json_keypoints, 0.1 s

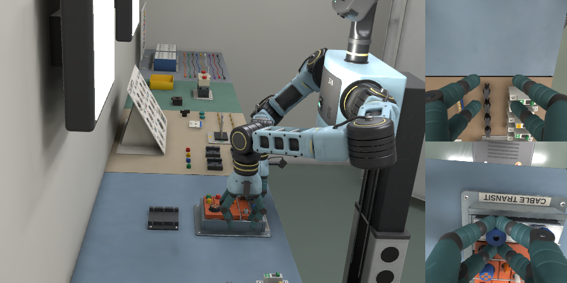R 299 -30 955, 0 0 -100, -8 100 0, 0, tips 19 -6 130, 19 5 131, -19 7 131, -19 -4 131. L 383 295 1052, 0 0 -100, -100 1 0, 37, tips 19 27 131, 19 -26 131, -19 -27 131, -19 26 131. Base. Camera 567 1490 1722, -8 -93 -36, -100 6 6
{"right": {"points": [298.9, -29.8, 1075.2, 299.9, -40.1, 955.2, 298.4, -20.2, 955.1], "thumb": [19.1, -5.6, 130.4], "index": [18.6, 5.4, 130.6], "middle": [-18.6, 6.6, 131.2], "ring": [-18.6, -4.2, 130.6]}, "left": {"points": [383.4, 295.1, 1172.0, 354.5, 294.8, 1052.1, 411.4, 294.4, 1051.9], "thumb": [18.6, 26.6, 131.1], "index": [18.6, -26.5, 131.0], "middle": [-18.6, -27.1, 131.3], "ring": [-18.6, 26.4, 130.8]}, "base": [0.0, 0.0, 0.000]}

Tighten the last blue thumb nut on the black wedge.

{"right": {"points": [298.9, -29.8, 1075.0, 300.2, -40.2, 955.0, 298.0, -20.3, 954.9], "thumb": [19.0, 2.7, 127.2], "index": [18.6, -6.7, 125.0], "middle": [-18.6, -7.7, 124.1], "ring": [-18.6, 6.9, 125.0]}, "left": {"points": [383.5, 295.1, 1172.0, 354.4, 294.8, 1052.0, 411.8, 294.4, 1051.9], "thumb": [18.6, 26.8, 131.2], "index": [18.6, -26.9, 131.1], "middle": [-18.6, -27.0, 131.4], "ring": [-18.6, 25.8, 130.7]}, "base": [0.1, 0.0, 0.000]}
